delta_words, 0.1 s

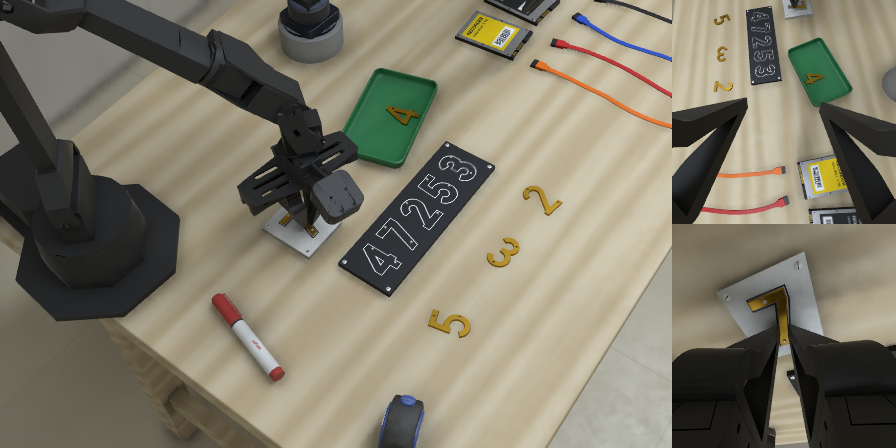R -80 823 593, 4 100 -9, 82 1 57, 7. L 188 670 834, -44 75 -50, -67 10 73, 66. Camera 1645, -4 81 58, 100 5 0

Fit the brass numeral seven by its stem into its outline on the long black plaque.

R up 2 tipaway 0 close 7 L right 0 tipaway 0
